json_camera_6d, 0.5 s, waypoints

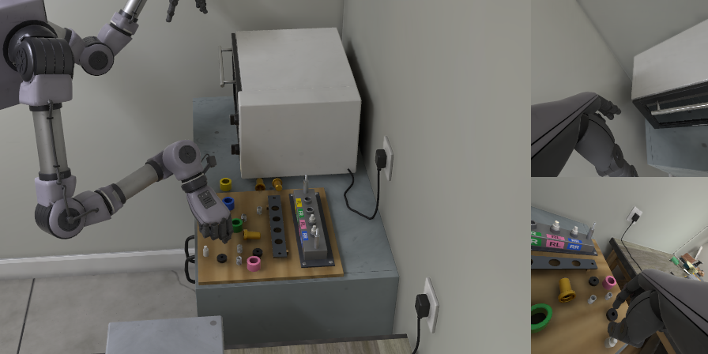R -117 147 1978, 0 81 59, 67 44 -60, 10, tips 15 28 124, 22 65 126, 5 43 74, -11 40 66, -27 37 60. L -236 -487 2390, 0 81 59, -82 34 -46, 96, tips 15 12 123, 26 -105 124, 5 -106 125, -16 -106 122, -40 -102 103. Base. Camera 1354, 0 -80 -59
{"right": {"position": [-0.117, 0.147, 1.978], "rotation": [0.740, -0.402, 0.539, 0.673, 0.436, -0.598], "gripper": 0.010, "thumb": [0.015, 0.028, 0.124], "index": [0.022, 0.065, 0.126], "middle": [0.005, 0.043, 0.074], "ring": [-0.011, 0.040, 0.066], "little": [-0.027, 0.037, 0.060]}, "left": {"position": [-0.236, -0.487, 2.390], "rotation": [0.568, 0.486, -0.665, -0.823, 0.339, -0.455], "gripper": 0.096, "thumb": [0.015, 0.012, 0.123], "index": [0.026, -0.105, 0.124], "middle": [0.005, -0.106, 0.125], "ring": [-0.016, -0.106, 0.122], "little": [-0.040, -0.102, 0.103]}, "base": [0.000, 0.000, 0.000]}

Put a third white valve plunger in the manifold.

{"right": {"position": [-0.152, 0.159, 1.980], "rotation": [0.716, -0.418, 0.560, 0.698, 0.421, -0.579], "gripper": 0.011, "thumb": [0.015, 0.028, 0.124], "index": [0.022, 0.065, 0.126], "middle": [0.005, 0.043, 0.073], "ring": [-0.012, 0.040, 0.066], "little": [-0.027, 0.037, 0.059]}, "left": {"position": [-0.236, -0.488, 2.390], "rotation": [0.568, 0.487, -0.664, -0.823, 0.340, -0.455], "gripper": 0.096, "thumb": [0.015, 0.012, 0.123], "index": [0.026, -0.105, 0.124], "middle": [0.005, -0.106, 0.125], "ring": [-0.016, -0.106, 0.122], "little": [-0.040, -0.102, 0.103]}, "base": [0.000, 0.000, 0.000]}
